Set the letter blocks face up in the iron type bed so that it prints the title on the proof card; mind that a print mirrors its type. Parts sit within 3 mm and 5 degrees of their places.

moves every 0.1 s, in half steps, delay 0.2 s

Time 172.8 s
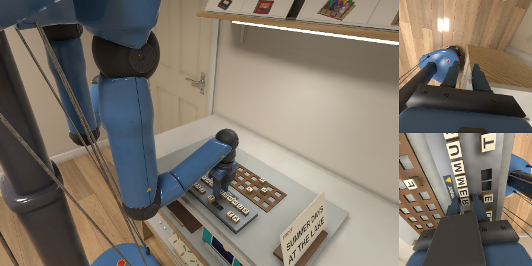C531 R527659407500600500425500434034e469615354 L390651510500600500575500566034e399615434

R504462516
R507470534500498500500
R513482564498494501500
R518494592498492501500
R521500606500494500500
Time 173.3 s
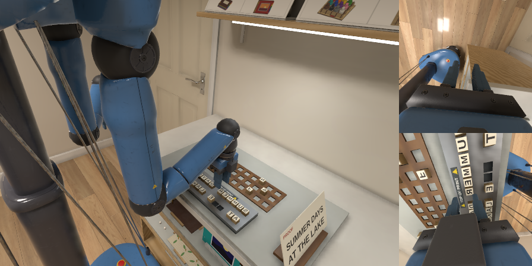C531 R529651412500600500426500433034e472615357 L390651510500600500575500566034e399615434

R522500608502494499500
R520498608502492499500
R521498610503492501500
R523498609501492502500
R523500609500492500500
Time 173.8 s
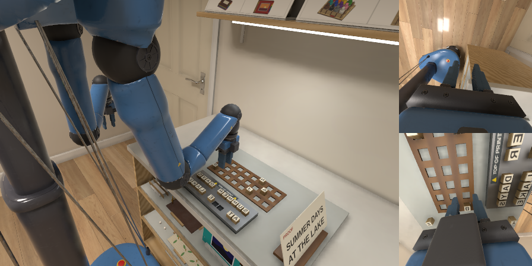C531 R534651442500600499431500428034e487611377 L391651510500600500575500566034e399615434

R524500611502492499500
R523500609502492499500
R520502602502492499500
R517506590502494499500
R512514562502496499500
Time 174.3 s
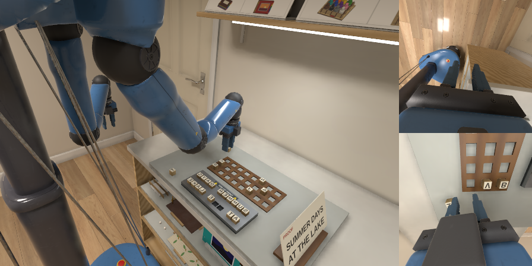C531 R541651472500600499437499423034e499597402 L391651510500600500575500566034e399615434

R508518536
R504514516
hold
hold
hold
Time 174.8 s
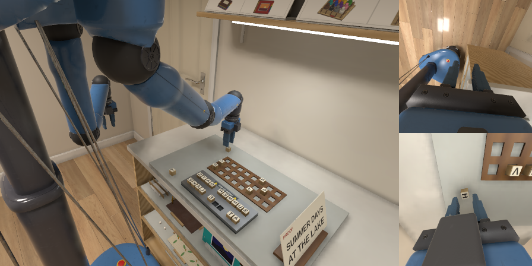C531 R543654484500600499439499421034e504582416 L391651510500600500575500566034e399615434

R502512499502498499500
R502526499
R502530499
R502524499
R499514498
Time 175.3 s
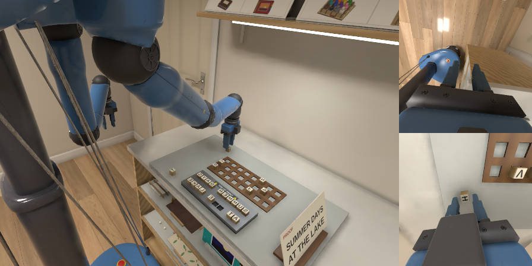C531 R543658484500600500439500421034e504582416 L390651510500600500575500566034e399615434

R500504500
hold
R500498500500500500466
hold
hold
hold
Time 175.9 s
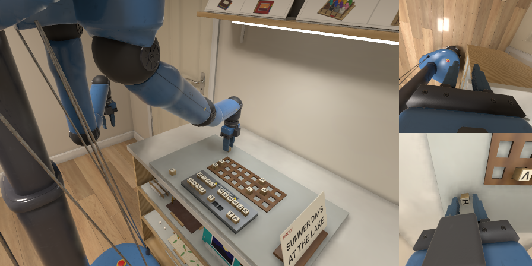C531 R543661484500600500439500421034e505581417 L390651510500600500575500566034e399615434

hold
hold
hold
hold
R500472500
R499446498500498500500
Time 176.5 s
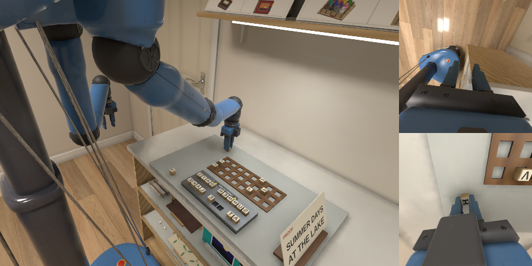C531 R543661484500600500439500421019e505581417 L390651510500600500575500566034e399615434

R496452484500486500500
R492468469500472500500
R487486441498448501500
R482496414498424501500
R479502401498410501500
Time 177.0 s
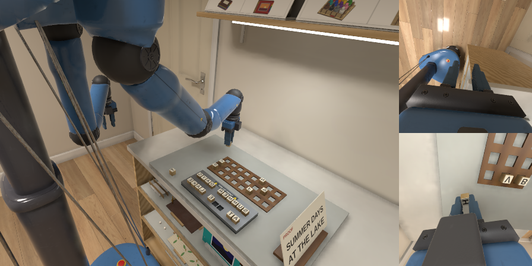C531 R542650479501600501453501412019e502588411 L390651510500600500575500566034e399615434

R476502398498406501500
R476502398498406501500
R476502398498406501500
R478502399497406499500
R478502399497406499500
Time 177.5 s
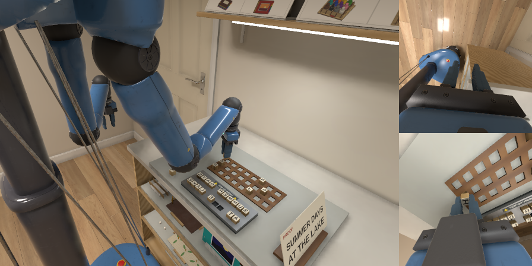C531 R536650452500600501536501407019e493605389 L391651510500600500575500566034e399615434

R477502397498406501500
R476502398498406501500
R476502398500406500500
R477502397500406500500
R479500401497410499500
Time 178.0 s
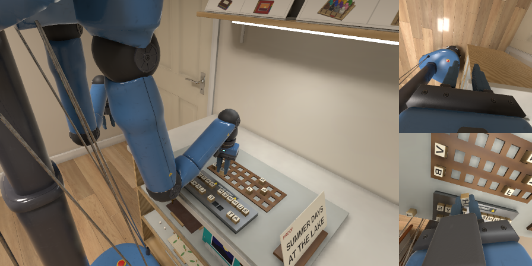C531 R530651425500600501596500470019e481614368 L391651510500600500575500566034e399615434

R479500407497414499500
R480502420497424499500
R484504433499438498500
R490506450500454500500
R493506466498468501500
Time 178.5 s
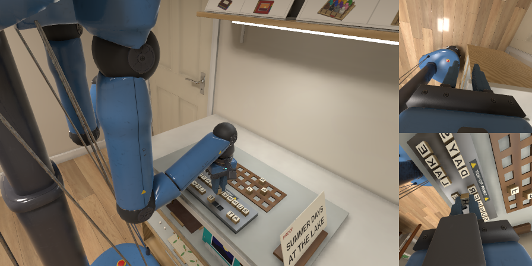C531 R524651400500600500588500548019e466615352 L390651510500600500575500566034e399615434

R497506482497482499500
R499506492500492500500
hold
R500500500500500500500
hold
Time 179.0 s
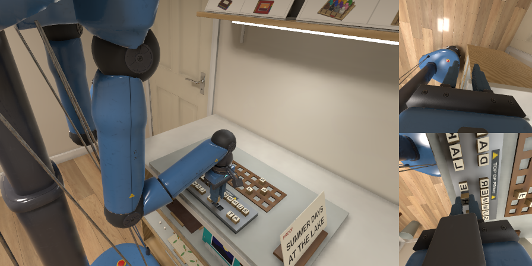C531 R523652393500600500575500566019e460614348 L390651510500600500575500566034e399615434

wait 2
R498510501
R498520501
R499522498
R500518500
R500516500
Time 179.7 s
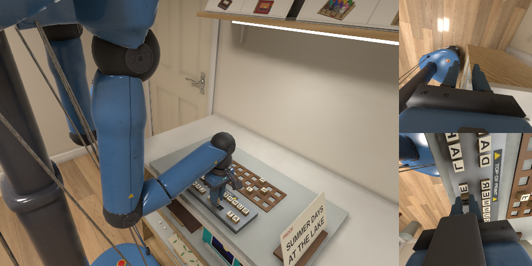C531 R522655393500600500576500566019e460614348 L390651510500600500575500566034e399615434

R500516500
R500510500
hold
hold
R500500500500500500515
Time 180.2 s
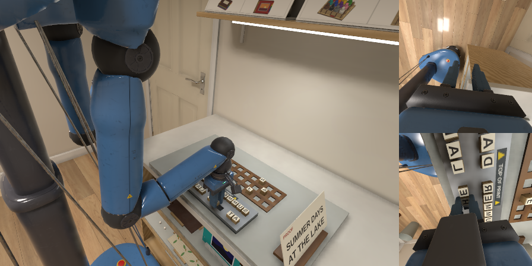C531 R522659393500600500576500566019e459614347 L390651510500600500575500566034e399615434

hold
hold
hold
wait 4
R499480498
R498462501500498500500
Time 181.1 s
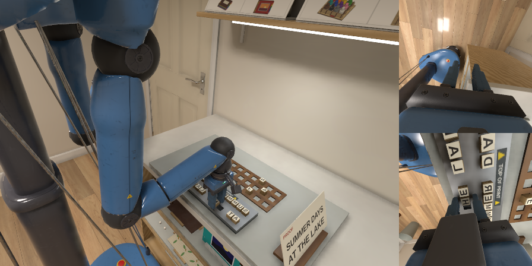C531 R522659393500600500576500566034e459614347 L390651510500600500575500566034e399615434

R488462513500488500500
R473470528500472500500
R450482553500444500500
R429494574500418500500
R416500586500406500500
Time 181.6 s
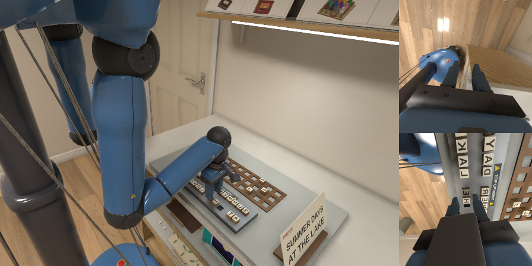C531 R518651398500600500564500577034e460614347 L391651510500600500575500566034e399615434

R412502592501404502500
R412500592501402502500
R414500591501402502500
R418504585501410502500
R427508575501420502500
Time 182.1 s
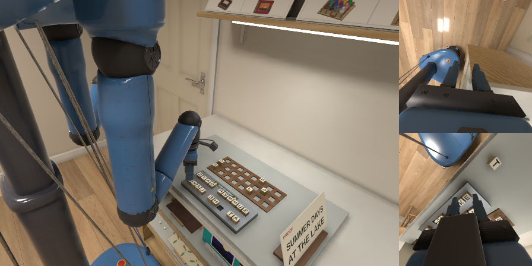C531 R495651422501600499478501598034e467615349 L391651510500600500575500566034e399615434

R448514553501442502500
R472520531503468501500
R488514513503486501500
hold
R500500500501500502500
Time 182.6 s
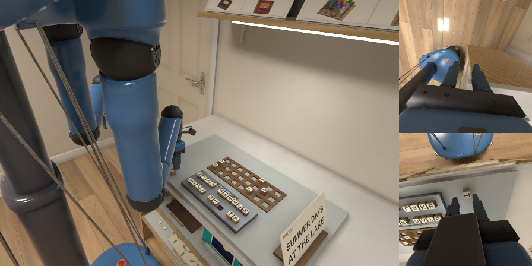C531 R481654437501600500430501572034e470615360 L390651510500600500575500566034e399615434

hold
R500502500
R500512500
R500524500
R500528500
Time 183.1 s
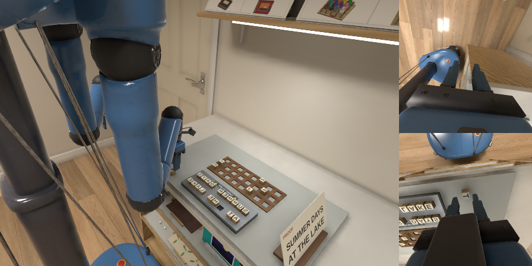C531 R480655437500600500430500571034e470615360 L390651510500600500575500566034e399615434

R500526500
R500516500
hold
hold
R500500500500502500466
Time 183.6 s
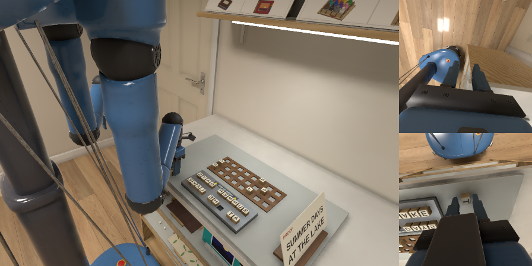C531 R480661437500600500430500571034e470615359 L390651510500600500575500566034e399615434

hold
R500500500500500500500
hold
hold
hold
hold
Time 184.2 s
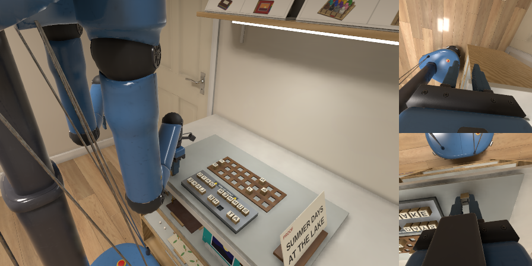C531 R480661437500600500430500572019e470615359 L390651510500600500575500566034e399615434

hold
R500470500
R501446497500502500500
R511452489500510500500
R524468475500524500500
R547484451498548501500
R566496430498568501500
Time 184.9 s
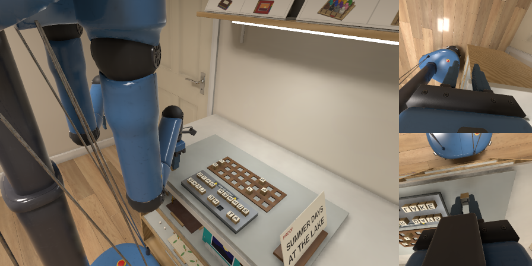C531 R481653436500600500433500574019e470615360 L390651510500600500575500566034e399615434

R577500419499576498500
R582500415499580498500
R582500415499582498500
R580502416497582499500
R576502417497580499500
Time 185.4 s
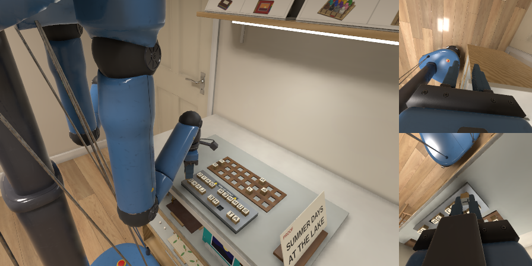C531 R499651418499600501489499599019e467615348 L391651510500600500575500566034e399615434

R573500420497576499500
R567500432497566499500
R556502442497554499500
R543506457498540496500
R529508471498528496500
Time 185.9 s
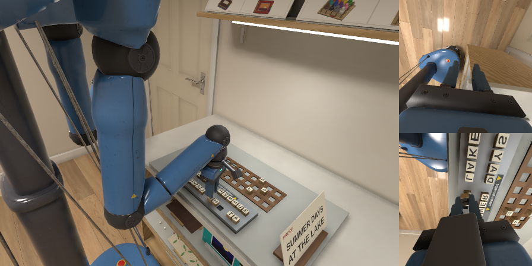C531 R519651396499600501558500582019e460614348 L390651510500600500575500566034e399615434

R516506485497516499500
R507504495500506500500
R503502497500502500500
hold
R500500500
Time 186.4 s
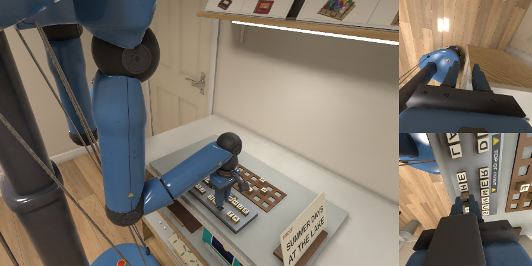C531 R526652389500600500575500566019e460615349 L390651510500600500575500566034e399615434

hold
hold
R500510500500498500500
R500522500500496500500
R500522500
R500518500
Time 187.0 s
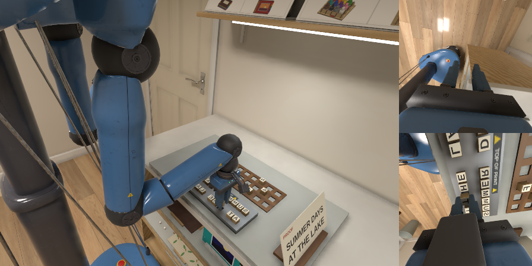C531 R527654388500600500575500566019e460615349 L390651510500600500575500566034e399615434

R500516500
R500516500
R500510500
hold
hold
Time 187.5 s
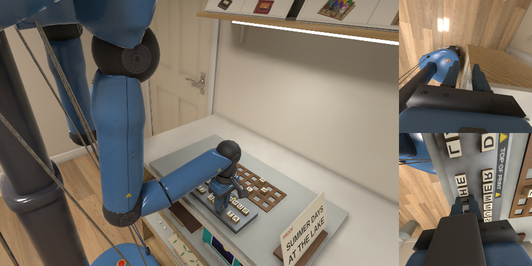C531 R527659389500600500575500567019e459614349 L390651510500600500575500566034e399615434

R500500500500500500515
hold
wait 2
R500500500
hold
hold
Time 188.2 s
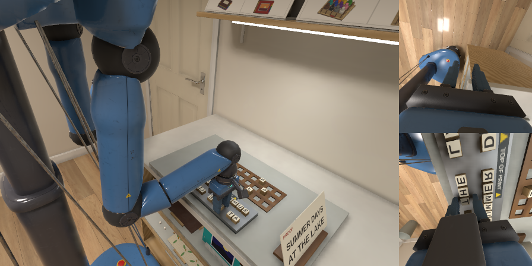C531 R526659389500600500575500567034e459614349 L390651510500600500575500566034e399615434

hold
R500480500
R497462499500500500526
R486460503
R471466508
R443478513
R417488519
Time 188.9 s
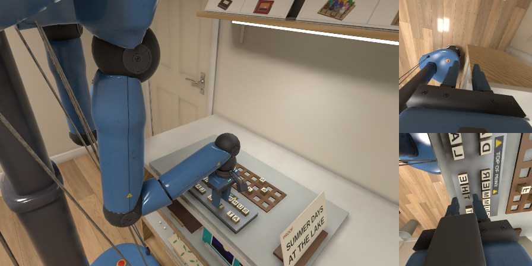C531 R524652389500600500575500567042e459614349 L391651510500600500575500566034e399615434

R403492522
R399492524
R399494524
R401494523
R410494522
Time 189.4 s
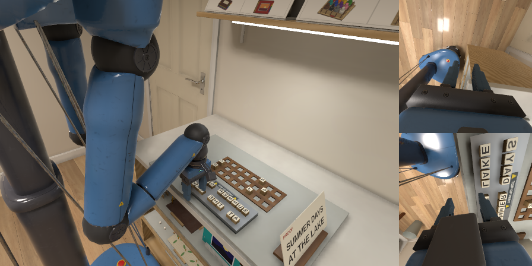C531 R500648395501600499575500567060e454612336 L390651510500600500575500566034e399615434

R420494520
R441496513
R466498507
R484500504
hold
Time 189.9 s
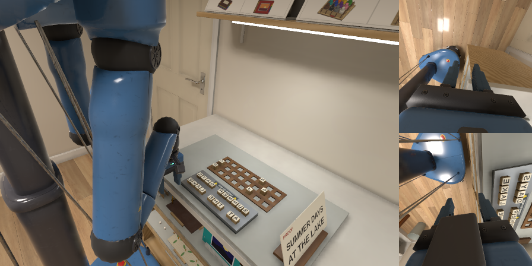C531 R480647400501600500575500567060e463610325 L391651510500600500575500566034e399615434

hold
hold
hold
hold
hold
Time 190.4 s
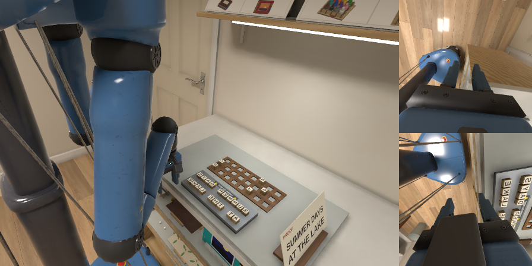C531 R479647400500600500575500567060e464610325 L390651510500600500575500566034e399615434

hold
hold
hold
hold
hold
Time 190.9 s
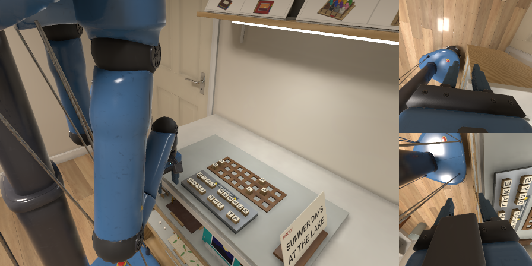C531 R479647400500600500575500567060e464610325 L390651510500600500575500566034e399615434

done
